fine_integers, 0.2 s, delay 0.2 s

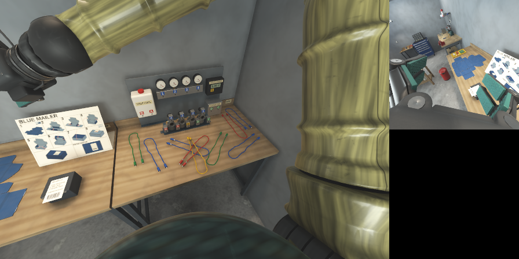R 494 331 615, 12 93 -35, 78 -31 -54, 112. Base. Head -17 44. Camera 129 -24 760, 69 -21 -69, -29 -96 0
49380,33092,61545,-18285,-8014,-7189,11191,0,0,0,-2952,7667

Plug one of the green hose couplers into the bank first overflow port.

56020,25865,54848,-19374,-7619,-5288,11194,-13,0,2,-2937,7666
